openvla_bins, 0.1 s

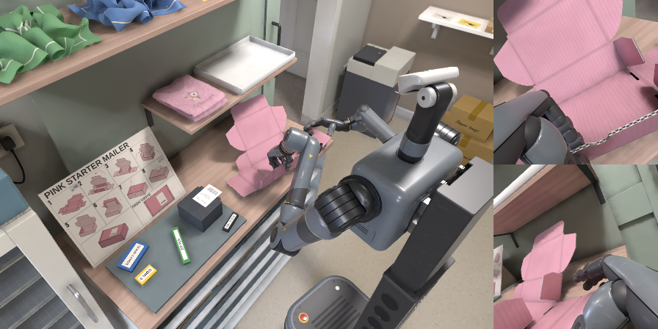R 308 -129 1592, -70 70 -15, -71 -64 30, 94, tips 17 -9 123, 29 102 125, 6 102 125, -17 102 121. L 147 6 1440, 21 73 65, 70 35 -62, 0, tips 15 -24 122, 23 -37 119, 6 -41 120, -13 -47 121. Base. Camera 1933, 0 -71 -71

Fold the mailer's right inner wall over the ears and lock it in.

121 126 129 122 128 123 249 128 128 128 128 128 128 128 128 128 128 128 128 130 132 134 124 124 132 0 128 128 129 128 128 128 128 128 128 128 128 128 128 128 128
